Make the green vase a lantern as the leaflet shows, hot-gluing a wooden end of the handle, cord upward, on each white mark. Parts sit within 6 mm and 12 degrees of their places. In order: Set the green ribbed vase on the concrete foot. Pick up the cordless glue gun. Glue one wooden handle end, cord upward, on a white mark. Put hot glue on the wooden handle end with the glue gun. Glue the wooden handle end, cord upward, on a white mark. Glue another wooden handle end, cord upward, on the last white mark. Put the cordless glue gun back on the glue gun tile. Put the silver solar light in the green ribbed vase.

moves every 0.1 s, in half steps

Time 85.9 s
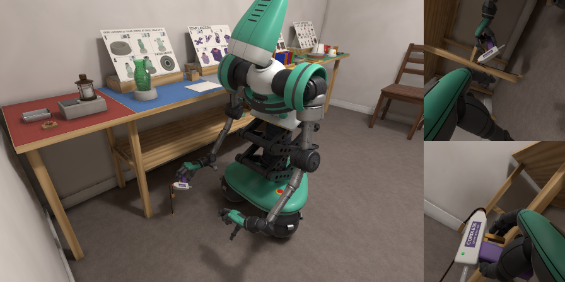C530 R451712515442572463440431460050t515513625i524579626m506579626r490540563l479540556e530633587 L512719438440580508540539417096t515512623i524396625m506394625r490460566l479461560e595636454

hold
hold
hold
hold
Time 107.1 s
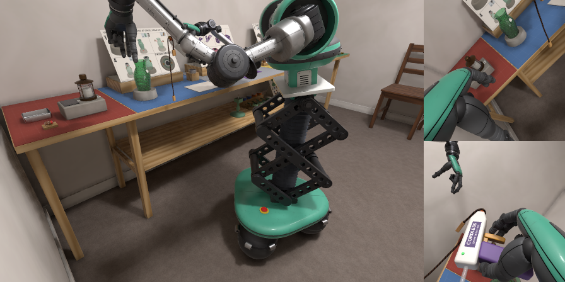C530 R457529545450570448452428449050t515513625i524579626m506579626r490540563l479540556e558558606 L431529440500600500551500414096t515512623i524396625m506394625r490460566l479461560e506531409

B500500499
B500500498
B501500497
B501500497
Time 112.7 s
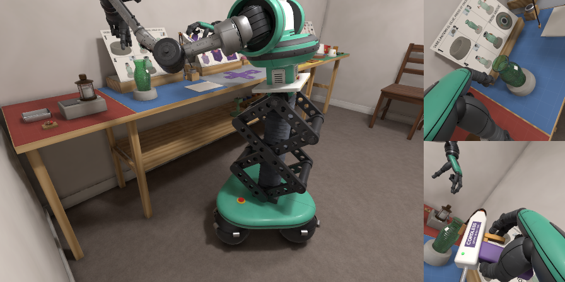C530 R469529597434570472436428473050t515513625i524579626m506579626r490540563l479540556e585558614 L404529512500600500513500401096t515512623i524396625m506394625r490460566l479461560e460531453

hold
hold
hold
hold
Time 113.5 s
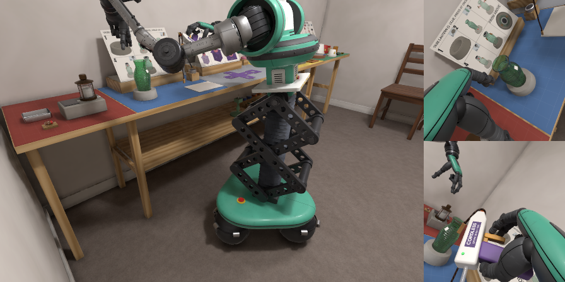C530 R469529597434570472436428473050t515513625i524579626m506579626r490540563l479540556e585558614 L404529512500600500513500401096t515512623i524396625m506394625r490460566l479461560e460531453

hold
hold
hold
hold
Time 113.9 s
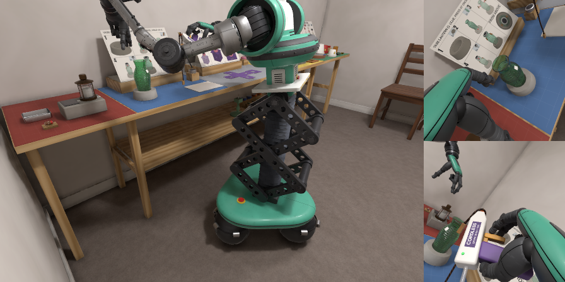C530 R469529597434570472436428473050t515513625i524579626m506579626r490540563l479540556e585558614 L404529512500600500513500401096t515512623i524396625m506394625r490460566l479461560e460531453

hold
hold
hold
hold
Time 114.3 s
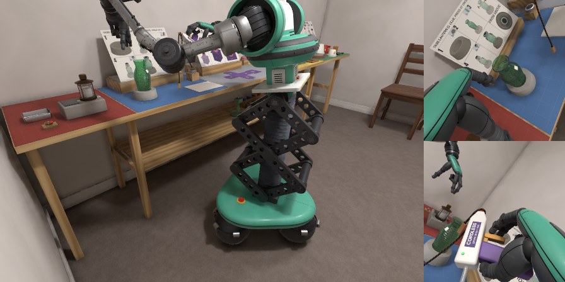C530 R469529597434570472436428473050t515513625i524579626m506579626r490540563l479540556e585558614 L404529512500600500513500401096t515512623i524396625m506394625r490460566l479461560e460531453

hold
hold
hold
hold
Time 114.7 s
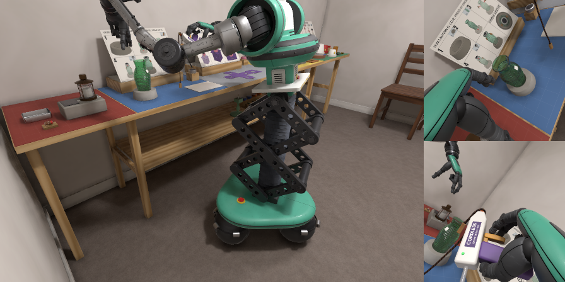C530 R469529597434570472436428473050t515513625i524579626m506579626r490540563l479540556e585558614 L404529512500600500513500401096t515512623i524396625m506394625r490460566l479461560e460531453

hold
hold
hold
hold
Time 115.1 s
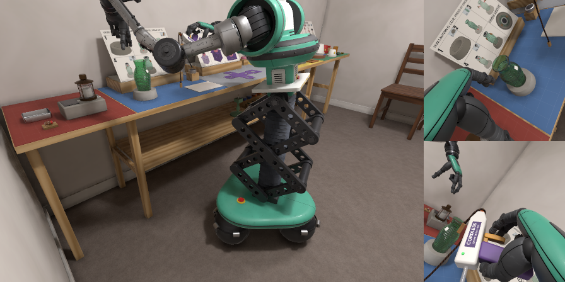C530 R469529597434570472436428473050t515513625i524579626m506579626r490540563l479540556e585558614 L404529512500600500513500401096t515512623i524396625m506394625r490460566l479461560e460531453

hold
hold
hold
hold
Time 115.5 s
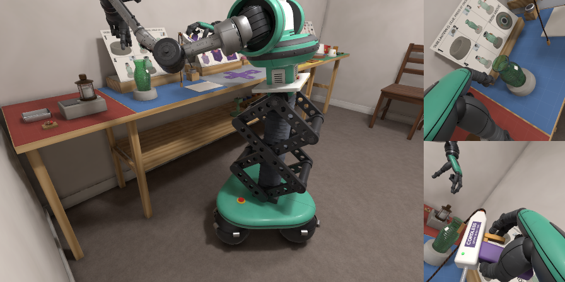C530 R469529597434570472436428473050t515513625i524579626m506579626r490540563l479540556e585558614 L404529512500600500513500401096t515512623i524396625m506394625r490460566l479461560e460531453

hold
hold
hold
hold
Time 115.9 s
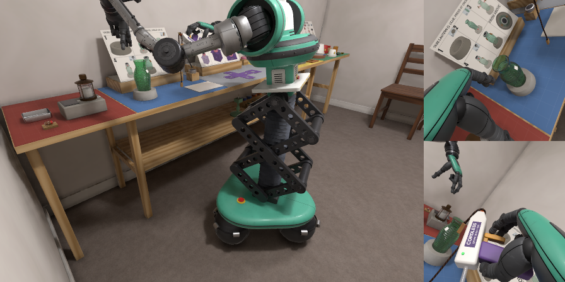C530 R469529597434570472436428473050t515513625i524579626m506579626r490540563l479540556e585558614 L404529512500600500513500401096t515512623i524396625m506394625r490460566l479461560e460531453

hold
hold
hold
hold
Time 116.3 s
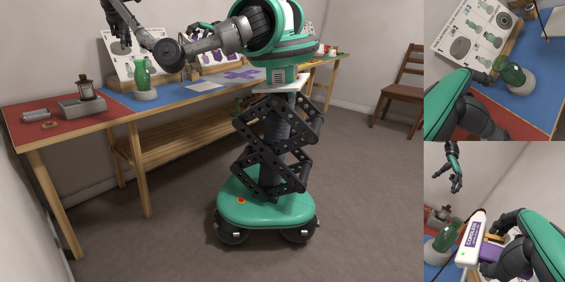C530 R469529597434570472436428473050t515513625i524579626m506579626r490540563l479540556e585558614 L404529512500600500513500401096t515512623i524396625m506394625r490460566l479461560e460531453

hold
hold
hold
hold
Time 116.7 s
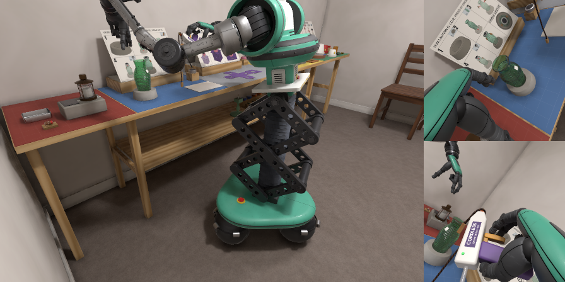C530 R469529597434570472436428473050t515513625i524579626m506579626r490540563l479540556e585558614 L404529512500600500513500401096t515512623i524396625m506394625r490460566l479461560e460531453

hold
hold
hold
hold
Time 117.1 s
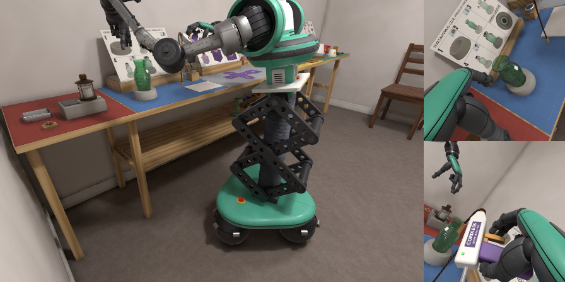C530 R469529597434570472436428473050t515513625i524579626m506579626r490540563l479540556e585558614 L404529512500600500513500401096t515512623i524396625m506394625r490460566l479461560e460531453

hold
R507500496
R513502493
R519504488
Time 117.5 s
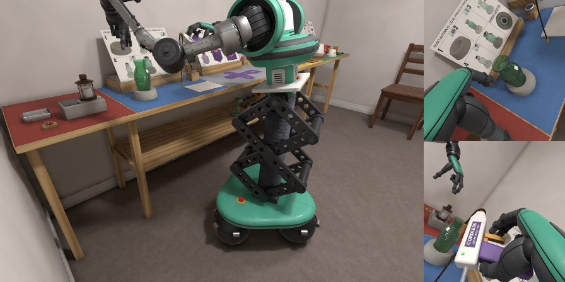C530 R470530596434570472436428473050t515513625i524579626m506579626r490540563l479540556e587558614 L404529512500600500513500401096t515512623i524396625m506394625r490460566l479461560e460531453

R525506485500498500500
R532508481
R533512479500498500500
R528522485501498499500
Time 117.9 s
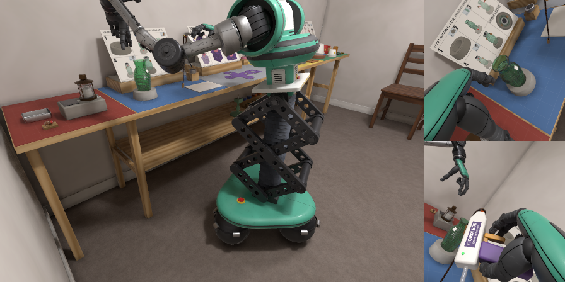C530 R476532593434570471436428472050t515513625i524579626m506579626r490540563l479540556e593559611 L404529512500600500513500401096t515512623i524396625m506394625r490460566l479461560e460531453

R515534495503498497500
R496538507503498494500
R479534519503498494500
R471530528504500493500
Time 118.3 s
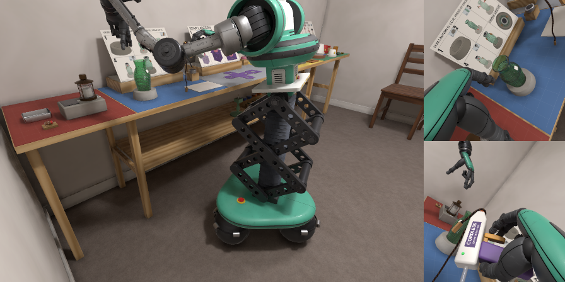C530 R475540595437573472434431470050t515513625i524579626m506579626r490540563l479540556e594560610 L404529512500600500513500401096t515512623i524396625m506394625r490460566l479461560e460531453

R470528529
R470528529504500496500
R468526528504500496500
R468528525505500494500
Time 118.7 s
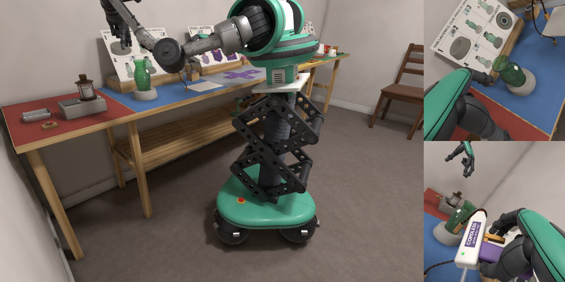C530 R468546601440576474432435468050t515513625i524579626m506579626r490540563l479540556e588560612 L404529512500600500513500401096t515512623i524396625m506394625r490460566l479461560e460531453

R467530521505500491500
R467534515507502490500
R468534508508502488500
R468536502510500487500
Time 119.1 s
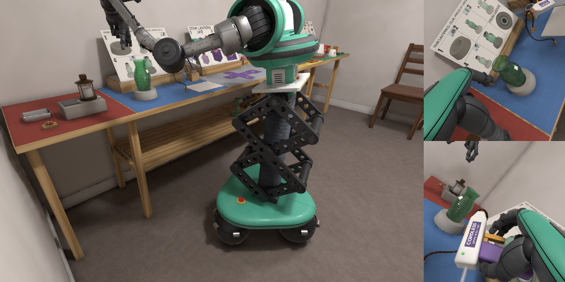C530 R461554604446581478427442465050t515513625i524579626m506579626r490540563l479540556e582559613 L404529512500600500513500401096t515512623i524396625m506394625r490460566l479461560e460531453

R468536502510500487500
R466536504508500488500
R466536504508500488500
R466534504508500488500
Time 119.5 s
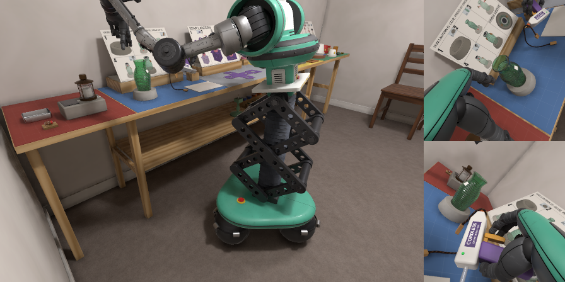C530 R454562605454587483422451461050t515513625i524579626m506579626r490540563l479540556e574558613 L404529512500600500513500401096t515512623i524396625m506394625r490460566l479461560e460531453

R469532504508502488500
R473528502507502490500
R476526502507500493500
R480520501505500494500
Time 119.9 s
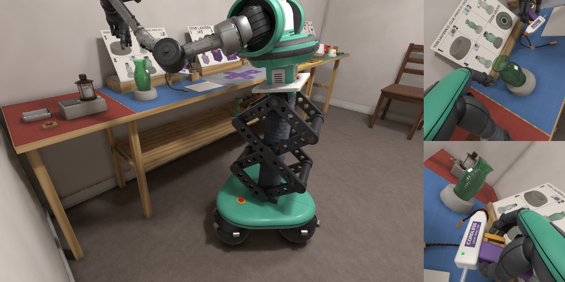C530 R449569606460591487419459459050t515513625i524579626m506579626r490540563l479540556e567557613 L404529512500600500513500401096t515512623i524396625m506394625r490460566l479461560e460531453

R486514500504500496500
R493506502503500497500
hold
hold
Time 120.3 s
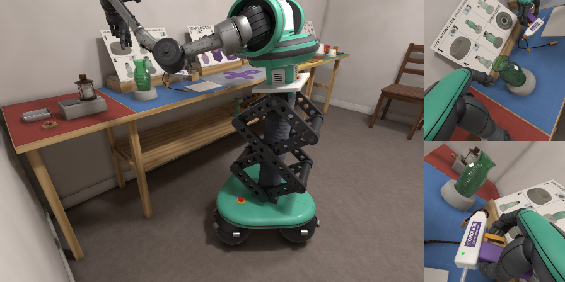C530 R447570606462592489418461459050t515513625i524579626m506579626r490540563l479540556e564556613 L404529512500600500513500401096t515512623i524396625m506394625r490460566l479461560e460531453

R501498499
hold
hold
hold
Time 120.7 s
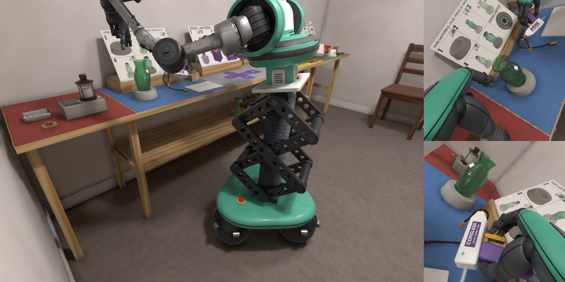C530 R447570606462592489418461459050t515513625i524579626m506579626r490540563l479540556e564556613 L404529512500600500513500401096t515512623i524396625m506394625r490460566l479461560e460531453

hold
hold
hold
R500500494501500499500
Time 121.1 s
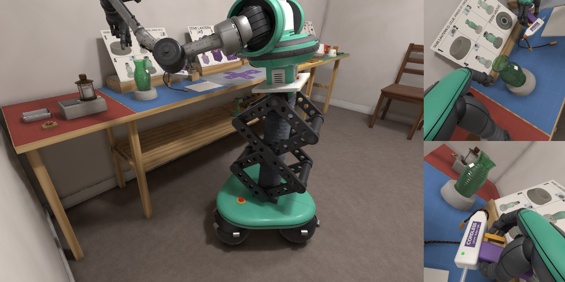C530 R447570606462592489418461459050t515513625i524579626m506579626r490540563l479540556e564556613 L404529512500600500513500401096t515512623i524396625m506394625r490460566l479461560e460531453

R498504490503502494500
R497506486505502491500
R494508483507500490500
R491510486508500488500
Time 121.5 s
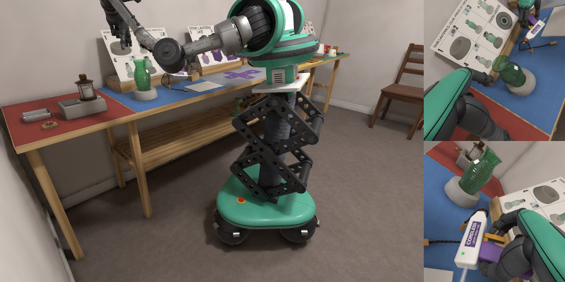C530 R446572603468594493415468458050t515513625i524579626m506579626r490540563l479540556e562556612 L404529512500600500513500401096t515512623i524396625m506394625r490460566l479461560e460531453

R488514492510500487500
R486512500510500487500
R482510505508502486500
R479508508508502486500
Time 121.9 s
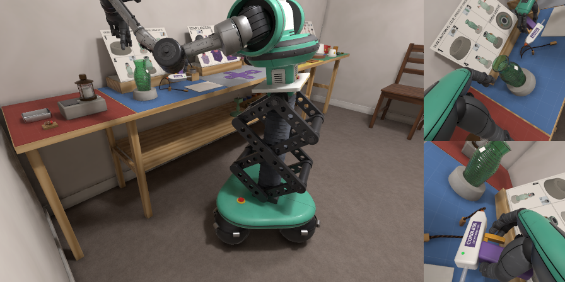C530 R443575603478597499412479457050t515513625i524579626m506579626r490540563l479540556e556553612 L404529512500600500513500401096t515512623i524396625m506394625r490460566l479461560e460531453

R478506506510502487500
R479506508510502487500
R478504509510502487500
R478504509508502488500
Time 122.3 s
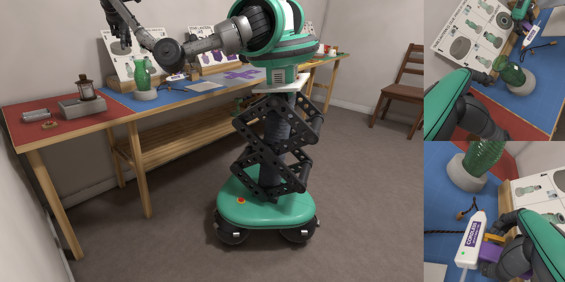C530 R439577605487599505410491457050t515513625i524579626m506579626r490540563l479540556e548549611 L404529512500600500513500401096t515512623i524396625m506394625r490460566l479461560e460531453

R479506508510502487500
R479506508510502487500
R479504508508502488500
R483502506507502490500
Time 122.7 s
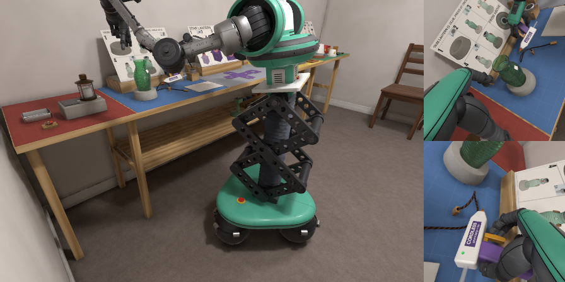C530 R435579607497599511409502458050t515514625i524579626m506579626r490540563l479540556e540545608 L404529512500600500513500401096t515512623i524396625m506394625r490460566l479461560e460531453

R489502506505502491500
R494500503
hold
hold
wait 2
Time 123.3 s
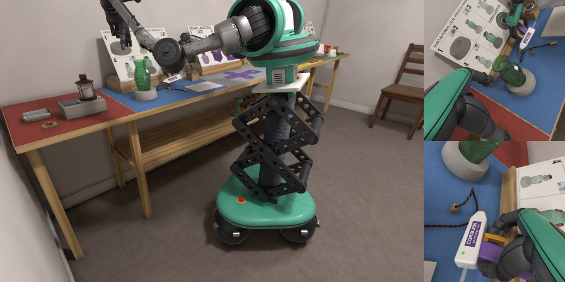C530 R434579608500599513409505458050t515514625i524579626m506579626r490540563l479540556e537543607 L404529512500600500513500401096t515512623i524396625m506394625r490460566l479461560e460531453

hold
Li498498499m499509500
Li495499499m498535493
Li493499499m499555471
Li494498499m501550454
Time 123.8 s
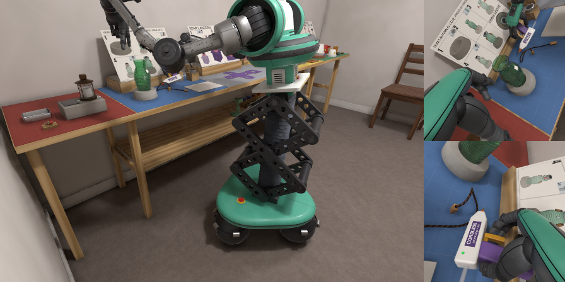C530 R434579608500599513409505458050t515514625i524579626m506579626r490540563l479540556e537543607 L404529512500600500513500401078t515512623i518398625m503440609r490460566l479461560e460531453

Lm503528461
hold
Li499498499m500502493
Lm500500495
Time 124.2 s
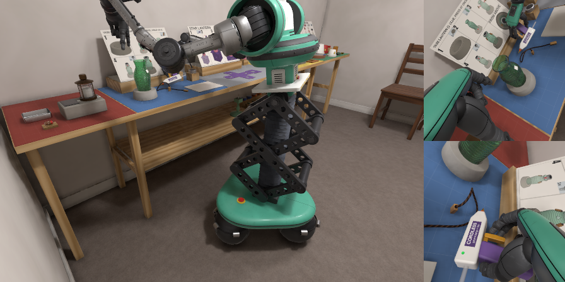C530 R434579608500599513409505458050t515514625i524579626m506579626r490540563l479540556e537543607 L404529512500600500513500401071t515512623i516396624m506457578r490460566l479461560e460531453

R504492501501500499500 L504500504t500492501i499504501
R519476512504502496500 L515502514500502503500t500491501i500505501
R539456523505504494500 L528506526500506503500t500491501i500505501
R560440532505506491500 L541508538500508506500t500494500
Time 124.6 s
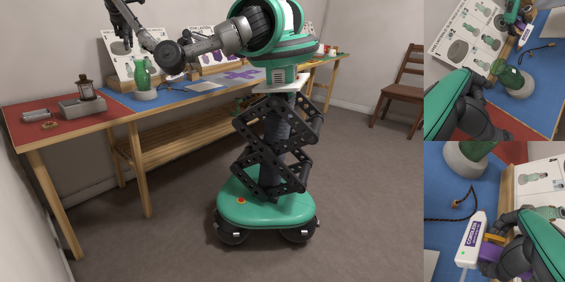C530 R439574611503599516409509460050t515514625i524579626m506579626r490540563l479540556e539542609 L408530515498600500510500401057t515503624i515406627m506456575r490460566l479461560e461532454

R576434533504508493500 L548510548500508506500t500494500i500498499
R587434533503508494500 L553512552500510508500t500494500
R591440528500508494500 L553512555500510508500t500494496i500496498
R591446525491510492500 L555512555502510507500t500494493i500496498
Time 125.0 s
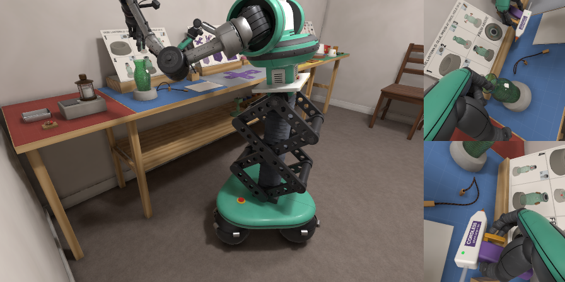C530 R457561618507598517407513466050t515514625i524579626m506579626r490540563l479540556e551541618 L418532526492600500504501400049t515495623i515407627m506456575r490460566l479461560e462538456

R583458520484512488500 L557512556502510507500t500495493i500491498
R561480508475512485500 L554514556502510507500t500497494
R540496499470512483500 L551516556499510507500t500494491
R531506496465514481500 L548522557500510506500t500494491
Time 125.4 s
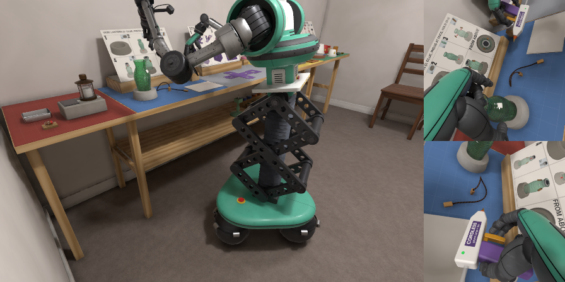C530 R469558618518598498406516471050t515514625i524579626m506579626r490540563l479540556e558541622 L429535538487599501496501400046t516488613i515399625m506456575r490460566l479461560e464542460

R530506495465514481500 L543530557502510507500t501493492
R531506496465512481500 L533540556502508507500t501495496
R531506496464512483500 L521548553500508506500
R531508496466512484500 L510556551499506504500t500495499
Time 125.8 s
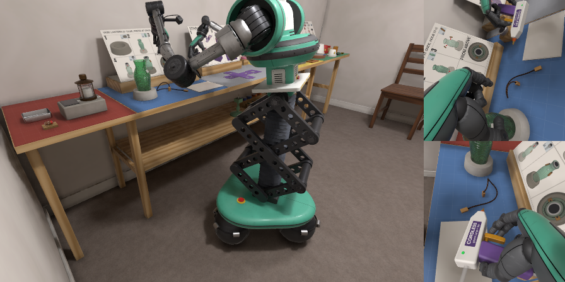C530 R476559616528592471405521475050t515514625i524579626m506579626r490540563l479540556e559542621 L435544549483598502490501401040t517482607i515399625m506456575r490460566l479461560e466546464

R530508495467512483500 L504560548502506504500t500495500
R530508495467512483500e513504501 L503562547502504504500t500496500
R530506495467512483500 L503562547502506504500t500498500
R531508496467512483500 L503560547502506504500
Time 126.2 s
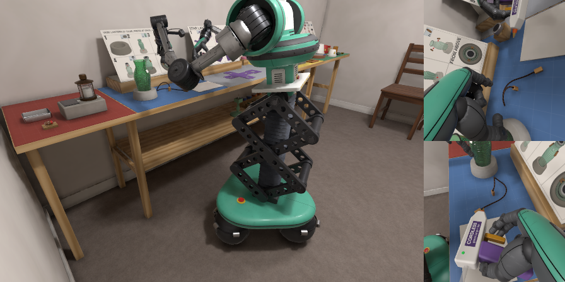C530 R482560615535578449406527477050t515514625i524579626m506579626r490540563l479540556e562544621 L436557560480598503486501401035t517478607i515399625m506456575r490460566l479461560e469550468

R532510495467512483500 L504562548502506504500
R532510495467512483500e523510502 L503560547500504506500t500503500i500502501m500500499
R531510496467512483500e529504508 L504560548500504506500t500504500i500499500
R532510495467512483500e528506505 L503560547502504504500t500499500i500504500
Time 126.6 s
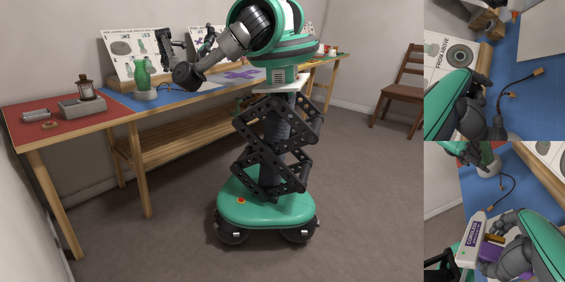C530 R489562613538559429408533478050t515514625i524579626m506579626r490540563l479540556e567546621 L436570570477597504483500401038t517480607i515399625m506456574r490460566l479461560e472553473

R531508493466512484500 L503558547502504504500i500503500
R531510493466512484500 L503552544502504504500t500497500i500503500
R534510493467512483500 L504548537502504504500i500498499
R534512493467512483500 L502536527500504503500i500496498
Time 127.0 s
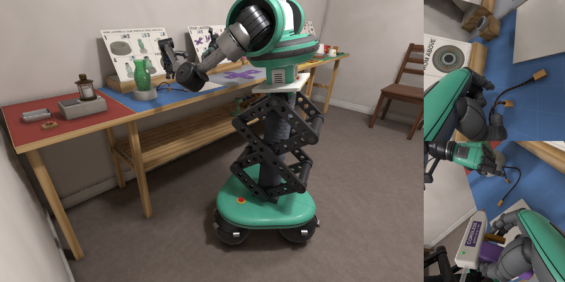C530 R495563611537535414411539478050t515514625i524579626m506579626r490540563l479540556e572549620 L437581578475597505480500402031t517477607i515407627m506456574r490460566l479461560e475554479

R534512493467512483500 L502524518t500503500e500496508
R532512492467512483500 L500510508t500505500
R529510492470512485500 L500502503501500501500t500503500i500494499
R525506494476508488500 Lm500500498r500500498l500500498
